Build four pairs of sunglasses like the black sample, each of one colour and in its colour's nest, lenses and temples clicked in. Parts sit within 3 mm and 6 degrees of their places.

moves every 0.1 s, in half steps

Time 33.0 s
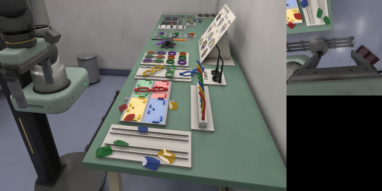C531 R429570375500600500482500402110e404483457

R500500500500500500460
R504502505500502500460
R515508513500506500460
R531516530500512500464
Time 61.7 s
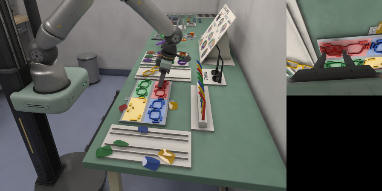C531 R517623485483599503483500401054e460509470

R508502498493500461500
R508500498496502473500
R504504500499500487500
R500508500498500496500
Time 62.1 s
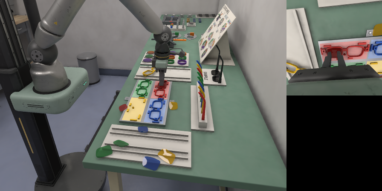C531 R518624485500600500483500401018e453503472

R500514500
R500514500
R500518500
R500524500
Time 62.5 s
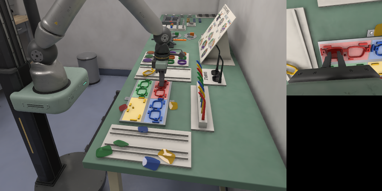C531 R518625485501600500483500402018e454503473

R499526498
R499530498
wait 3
R499520498
R500506500
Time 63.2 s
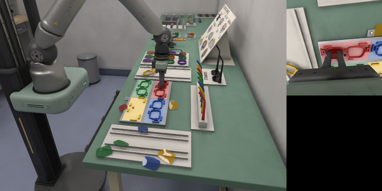C531 R518625485500600500483500402018e454504473

R497480503500502500500
R495454513500506500516
R492452530500512500500
R490474549500520500500
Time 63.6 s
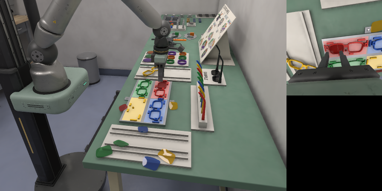C531 R517618488500600500478500403034e450500475

R484492569500528500500
R478500585500534500500
R477504592500538500500
R477504592500538500500
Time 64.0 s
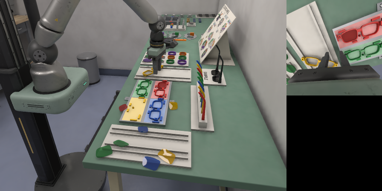C531 R513617506500600500454500411034e448499485

R480504586500536500500
R482504575500530500500
R487502552500522500500
R492500530502514499500
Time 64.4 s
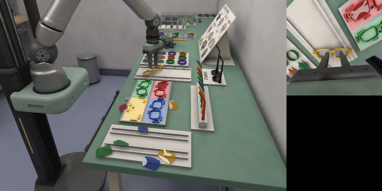C531 R509618522500600499435500424034e446500494

R497502512
hold
R500500500
hold
R500502500
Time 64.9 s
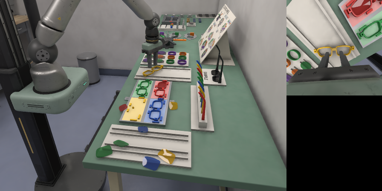C531 R508618524501600500433501426034e446500495

R501510502
R501520502499500503500
R500526500
R502528499
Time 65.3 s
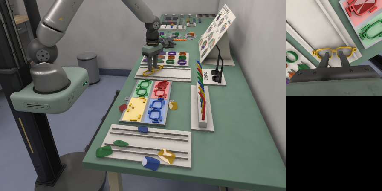C531 R508622524499600500433499426034e448502496

R500522500
R500514500
hold
hold
hold
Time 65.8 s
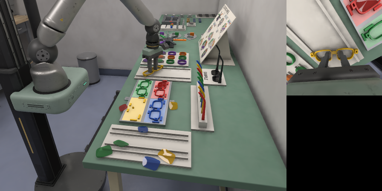C531 R508625524499600500433499426034e450503496

R500500500500500500484
hold
hold
hold
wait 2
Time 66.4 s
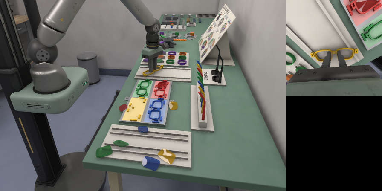C531 R508625524499600500433499426022e450503496

R500490500
R499480494500498500500
R493476470500494500500
R487482444500490500500
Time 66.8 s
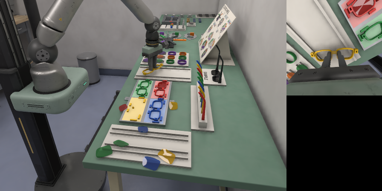C531 R508621521500600500435499424022e448501494

R484488422500486500500
R481496407500482500500
R478500400500482500500
R478500400500482500500
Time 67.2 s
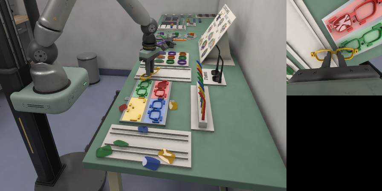C531 R504620505500600500443500418022e443496484

R478500400500482500500
R478502400498482501500
R480502399498482501500
R478500400500482500500
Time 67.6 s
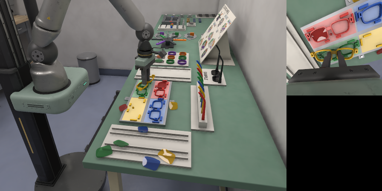C531 R499620479500600500457500410022e439493473

R478500400500482500500e483494448
R481500401498482501500
R478502400498482501500
R479500402500482500500
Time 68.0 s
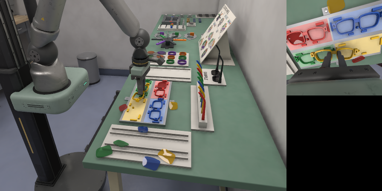C531 R493620457500600500470500405022e436492463

R480500408500484500500
R483502420498486501500
R487502444498490501500
R493500466500494500500
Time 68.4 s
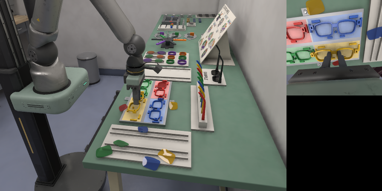C531 R489620440500600500481500402022e433492455

R497500484
R500500496
hold
hold
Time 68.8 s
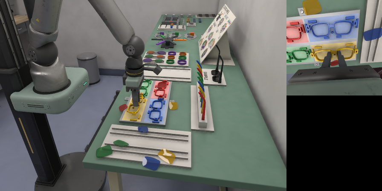C531 R489620438500600500482500402022e433493454

R498506501
R498514501
R500520500
R500520500
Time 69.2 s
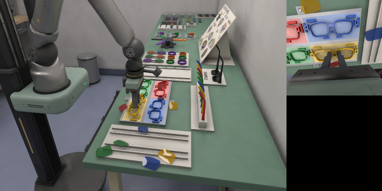C531 R489623438500600500482500402022e435494453

R500514500
R500510500
hold
R501502502500500500510
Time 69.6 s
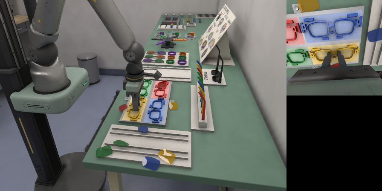C531 R489626438500600500482500402022e437495453

hold
R500500500
hold
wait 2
R500488500
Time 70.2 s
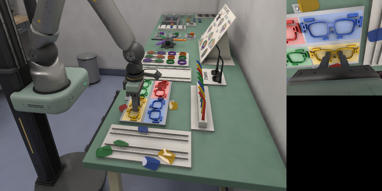C531 R489626438500600500482500402032e437495453

R501478497497502499500
R503472483496518500500
R505470469494536501511
R511478453488552499500
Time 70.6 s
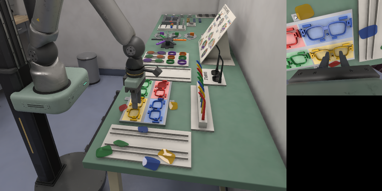C531 R490621435500600497472497404032e434493455

R513490443484564499500
R515498438483572497500
R514500436481572493500
R514500434482572491500
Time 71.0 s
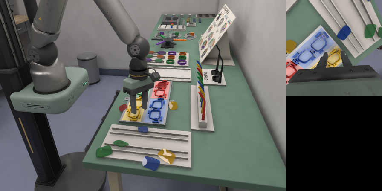C531 R493618421497599485425488436043e439495459

R514500436482572489500
R513500443482564489500
R511498453483554488500
R506498466489538490500
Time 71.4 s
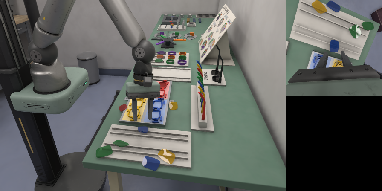C531 R495618409495597475404489476043e446499462

R503500479493522494500
R502500490497510497500
R501500497
hold
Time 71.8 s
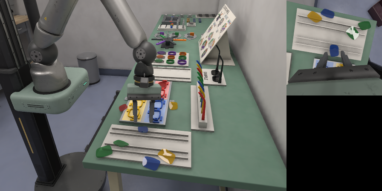C531 R496618405495596471401493492043e448500463

hold
R499512503505500502500
R498522505512500501500
R498528501509500500500
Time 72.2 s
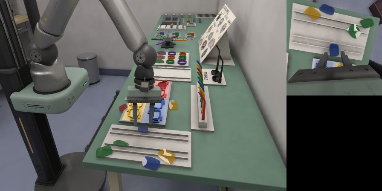C531 R496621405495597476401492492043e449501461

R499526498507502501500
R499520498
R499514498
hold
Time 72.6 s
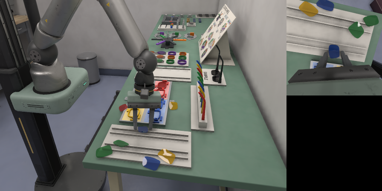C531 R496626405494597478401492492043e451503458

hold
hold
R500500500500500500489
hold
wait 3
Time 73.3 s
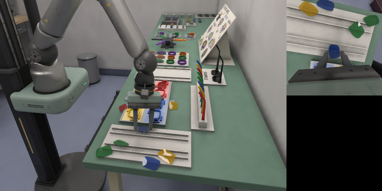C531 R496626405494597478401492492034e451503458

hold
hold
hold
R500486500
R503472507504502498500
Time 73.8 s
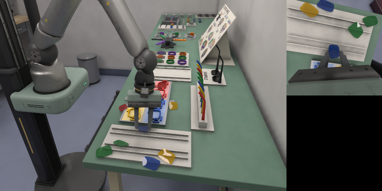C531 R496624405494597478401492492034e450502458

R519470535513512494500
R532476565520522491500
R542484582526528490500
R543494584529530491500
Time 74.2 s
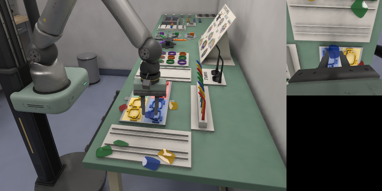C531 R503619420499600495400499509034e447500459

R534500564523522494500
R521500541516514497500
R509502520
R503502507504502498500
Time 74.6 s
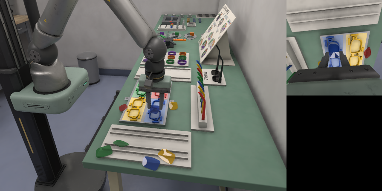C531 R507619428501600505402500518034e448501458

hold
hold
R501508497498500501500
R501516497e507506492
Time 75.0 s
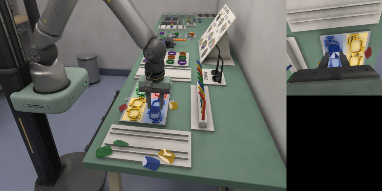C531 R508620428501600505402500519034e448501458

R500520500
R498520501
R501516502
R501510502
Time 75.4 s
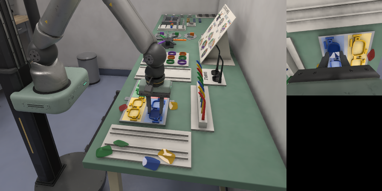C531 R508624428501600505402500519034e450502456

R500504500
R500502500500500500505
hold
hold
hold
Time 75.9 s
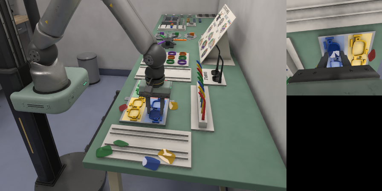C531 R508624428501600505402500519039e450503456

R500496500
R500494500498500501469
R498498492494500501500
R497502484490500502500
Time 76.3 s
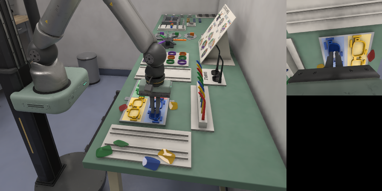C531 R507624427500600502402500519007e450502457

R498504486
R500508496
R499510498
R500512500
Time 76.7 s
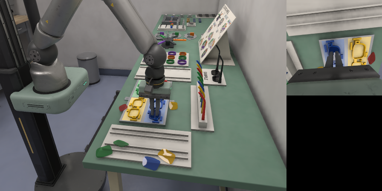C531 R507625425500600500402500519007e451503458

R500516500
R500522500
R500526500
R500526500
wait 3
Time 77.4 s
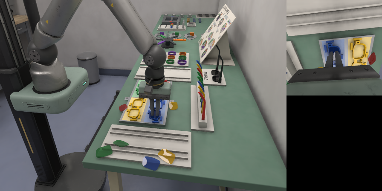C531 R507625425500600500402500519007e452503457

R500514500500498500500
R497500497498496501500
R482480475495482504500
R465462452493466508535
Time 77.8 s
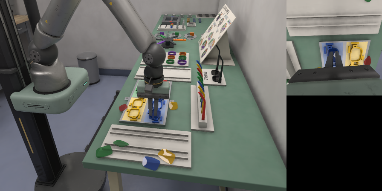C531 R505623423498600498401499512007e450502457

R448468430492452510500
R439486416490440516500
R434494409489436518500
R434496409491436519500
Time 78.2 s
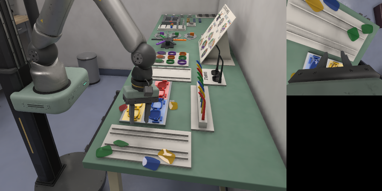C531 R490619403489599487408485464042e445500452

R436496415494440520500
R445496424494448520500
R460498446496462515500
R476500467498476510500
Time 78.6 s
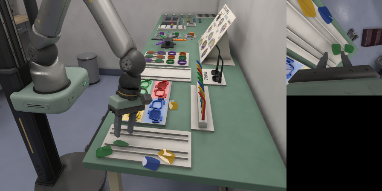C531 R479618388483596479428473436042e442500446

R491500485
R498500496498498501500
R500500500
hold
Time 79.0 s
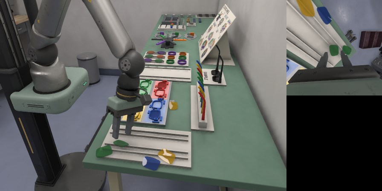C531 R479618387482596478430472434042e442500446

R500502500
R497510499
R497520497501500502500
R496526495
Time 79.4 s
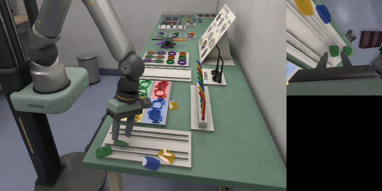C531 R478620387482596478430472434042e443501445

R496526495
R495518498
R497512499
R499506498
